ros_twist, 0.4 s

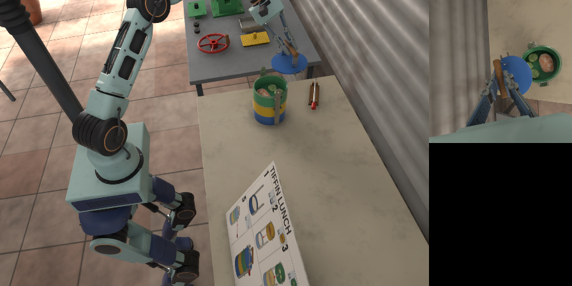R 631 330 281, 47 -35 -81, -88 -19 -42, 16. Base. Camera 354 -597 945, -3 64 -77, 99 -10 -12

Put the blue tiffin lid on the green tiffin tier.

twist: {linear: {x: -0.146, y: -0.065, z: -0.023}, angular: {x: 0.00, y: 0.00, z: 0.00}}
gripper: {position: 0.000}
cmd_vel: {linear: {x: 0.000, y: 0.000}, angular: {z: 0.000}}
